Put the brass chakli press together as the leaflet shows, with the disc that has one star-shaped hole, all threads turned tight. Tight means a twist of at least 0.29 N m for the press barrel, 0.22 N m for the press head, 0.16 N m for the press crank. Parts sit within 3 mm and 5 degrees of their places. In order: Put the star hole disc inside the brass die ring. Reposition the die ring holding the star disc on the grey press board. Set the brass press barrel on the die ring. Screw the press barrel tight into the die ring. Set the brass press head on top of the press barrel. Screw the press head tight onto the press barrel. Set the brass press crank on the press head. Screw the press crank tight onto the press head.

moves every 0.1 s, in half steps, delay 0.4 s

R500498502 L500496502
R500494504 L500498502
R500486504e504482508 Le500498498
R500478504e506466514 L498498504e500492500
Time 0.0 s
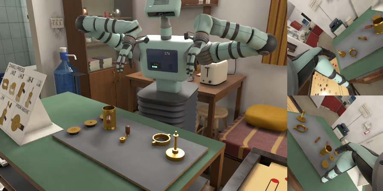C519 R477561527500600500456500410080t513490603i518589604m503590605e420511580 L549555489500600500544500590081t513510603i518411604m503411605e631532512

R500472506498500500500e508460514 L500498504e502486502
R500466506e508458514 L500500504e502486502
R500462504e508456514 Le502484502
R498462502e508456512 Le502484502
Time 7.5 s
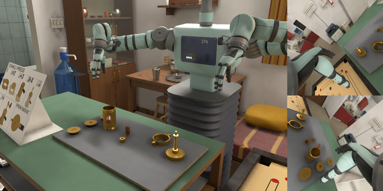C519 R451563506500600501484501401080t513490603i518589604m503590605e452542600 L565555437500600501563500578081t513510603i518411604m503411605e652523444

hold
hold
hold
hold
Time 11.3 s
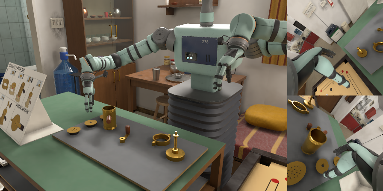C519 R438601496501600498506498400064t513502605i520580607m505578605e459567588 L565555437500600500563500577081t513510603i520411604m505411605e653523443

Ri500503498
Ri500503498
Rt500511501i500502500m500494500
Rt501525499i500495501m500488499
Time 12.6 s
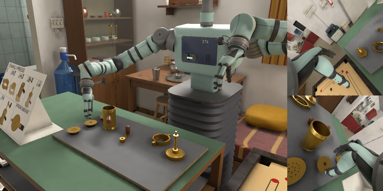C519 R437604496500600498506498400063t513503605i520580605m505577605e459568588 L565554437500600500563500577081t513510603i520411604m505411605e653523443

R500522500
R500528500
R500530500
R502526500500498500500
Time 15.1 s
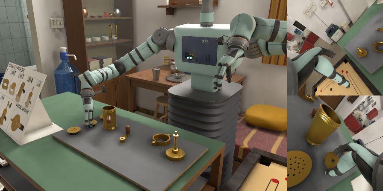C519 R437616495500600498507498400052t513507604i520572605m505571605e462573586 L565554437500600500563500577081t513510603i520411604m505411605e653523443

R492460486
R491446476
R495438464
R507436454
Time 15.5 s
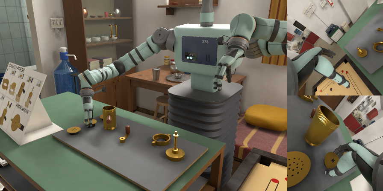C519 R437614495500600498507498400051t513507605i520571605m505571605e461572585 L565554437500600500563500577081t513510603i520411604m505411605e653523443

R523440447
R543450445
R563464445
R583478446
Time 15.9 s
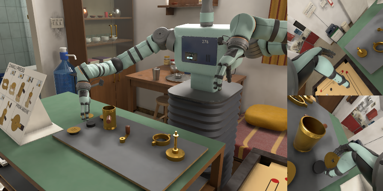C519 R435602488500600498507498400051t513507605i520571605m505571605e458566577 L565554437500600500563500577081t513510603i520411604m505411605e653523443

R597488450
R603494454
R605498456e525518453
R607504460
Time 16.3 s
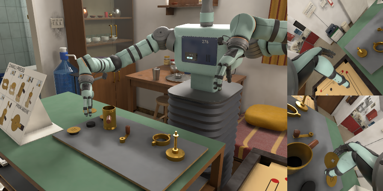C519 R446593475500600499507499400051t513507605i520571605m505571605e459563568 L565554437500600500563500577081t513510603i520411604m505411605e653523443

R607510466
R607516474
R608522480
R604530488
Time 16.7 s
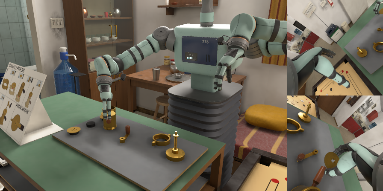C519 R469593465500600499507499400051t513507605i520571605m505571605e464567558 L565554437500600500563500577081t513510603i520411604m505411605e653523443

R600536494
R588536498
R576534502
R558530503
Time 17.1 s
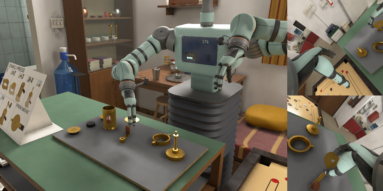C519 R493598459500600498507498400051t513507605i520571605m505571605e471572551 L565554437500600500563500577081t513510603i520411604m505411605e653523443

R540524503
R522516504
R512508504
R504502504
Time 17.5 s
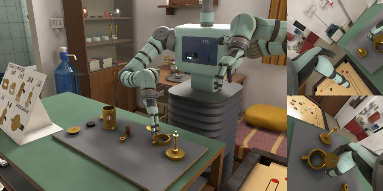C519 R511607458500600498507498400051t513507605i520571605m505571605e479578547 L565555437500600500563500577081t513510603i520411604m505411605e653523443

hold
hold
hold
hold
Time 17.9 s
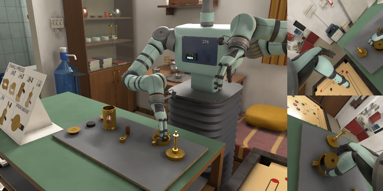C519 R516610458500600498507498400051t513507605i520571605m505571605e481580547 L565554437500600500563500577081t513510603i520411604m505411605e653523443

hold
R498498504
hold
hold
R500496502
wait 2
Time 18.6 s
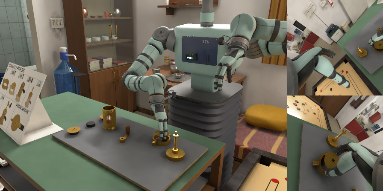C519 R516611458500600498507498400051t513507605i520571605m505571605e481580547 L565554437500600500563500577081t513510603i520411604m505411605e653523443

R500500502
R498504502
R498506504
R498504504
R500502502
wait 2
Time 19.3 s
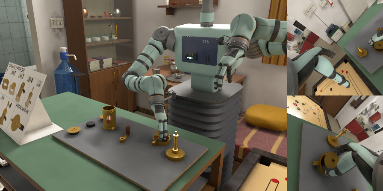C519 R516612458500600498507498400051t513507605i520571605m505571605e481581548 L565555437500600500563500577081t513510603i520411604m505411605e653523443

R500496504
Rt501502500
Rt500501500i500499500
Rt500499500i500501500m500501500
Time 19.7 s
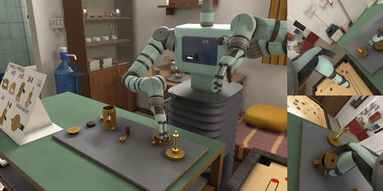C519 R516613458500600498507498400051t513507605i520571605m505571605e482581548 L565555437500600500563500577081t513510603i520411604m505411605e653523443

Rt500498500i500502500m500502500
Rt500498500i500503500m500503500
Rt500497500i500503500m500503500
Rt500495500i500504500m500505500
Rt500496500
Rm500503500
